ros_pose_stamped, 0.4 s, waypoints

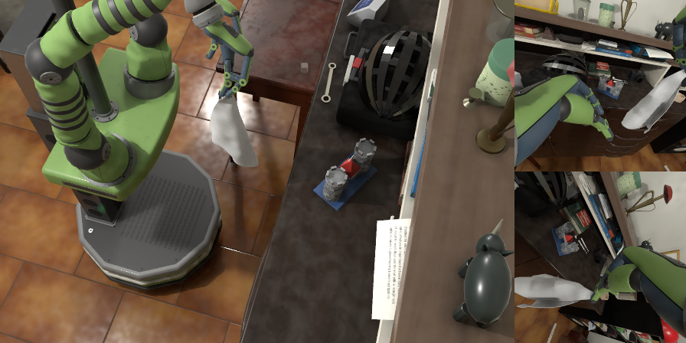R 478 -204 1550, 0 -53 -85, 100 4 -2, 0, tips 16 32 146, 15 46 145, 6 36 73. L 396 -16 1436, 17 -65 -74, -98 -21 -4, 20, tips 17 -15 147, 15 -65 144, 7 -35 80. Camera 739 -907 2548, -13 47 -88, 96 28 1
right_pose: {position: {x: 0.4782, y: -0.2038, z: 1.5497}, orientation: {x: 0.663, y: 0.696, z: -0.198, w: 0.192}}
right_gripper: {position: 0.0000}
right_thumb: {thumb_x: 0.0163, thumb_y: 0.0317, thumb_z: 0.1462}
right_index: {index_x: 0.0146, index_y: 0.0459, index_z: 0.1455}
right_middle: {middle_x: 0.0064, middle_y: 0.0363, middle_z: 0.0733}
left_pose: {position: {x: 0.3964, y: -0.0161, z: 1.4357}, orientation: {x: 0.720, y: -0.594, z: 0.290, w: 0.211}}
left_gripper: {position: 0.0199}
left_thumb: {thumb_x: 0.0167, thumb_y: -0.0150, thumb_z: 0.1467}
left_index: {index_x: 0.0153, index_y: -0.0652, index_z: 0.1436}
left_middle: {middle_x: 0.0066, middle_y: -0.0347, middle_z: 0.0804}

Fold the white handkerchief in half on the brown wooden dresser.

right_pose: {position: {x: 0.4826, y: -0.2088, z: 1.5547}, orientation: {x: 0.742, y: 0.609, z: -0.260, w: 0.099}}
right_thumb: {thumb_x: 0.0172, thumb_y: 0.0654, thumb_z: 0.1404}
right_index: {index_x: 0.0216, index_y: 0.0118, index_z: 0.1244}
right_middle: {middle_x: 0.0063, middle_y: 0.0365, middle_z: 0.0685}
left_pose: {position: {x: 0.3967, y: -0.0161, z: 1.4356}, orientation: {x: 0.720, y: -0.594, z: 0.290, w: 0.211}}
left_gripper: {position: 0.0182}
left_thumb: {thumb_x: 0.0151, thumb_y: -0.0165, thumb_z: 0.1467}
left_index: {index_x: 0.0153, index_y: -0.0654, index_z: 0.1444}
left_middle: {middle_x: 0.0070, middle_y: -0.0332, middle_z: 0.0812}
